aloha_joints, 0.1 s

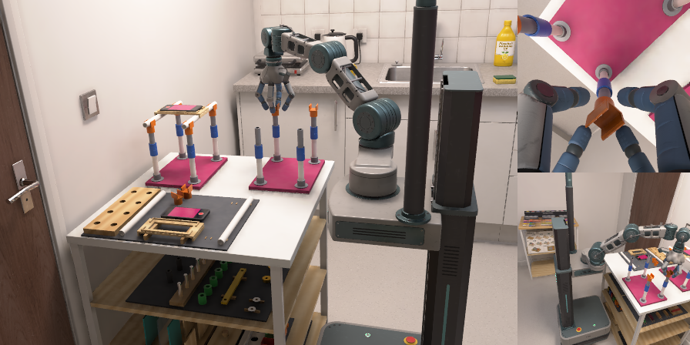R joints 88 -56 42 47 18 91 -49, 470 -443 1038, 1 -1 -100, 100 -1 1, 52, tips 0 -36 157, 35 0 157, 0 35 157, -36 0 158. Torso joints 575. Base. Camera -64 1465 1578, 28 -88 -38, -96 -29 -6
[1.528, -0.971, 0.733, 0.814, 0.307, 1.580, -0.854, 0.32, 0.000, -0.036, 0.157, 0.035, 0.000, 0.157, 0.000, 0.035, 0.157, -0.036, 0.000, 0.158, 0.575, 0.000, 0.000, 0.000]

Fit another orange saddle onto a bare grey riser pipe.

[1.504, -0.940, 0.714, 0.832, 0.299, 1.581, -0.852, 0.33, 0.000, -0.036, 0.157, 0.035, 0.000, 0.157, 0.000, 0.036, 0.157, -0.036, 0.000, 0.157, 0.575, 0.000, 0.000, 0.000]
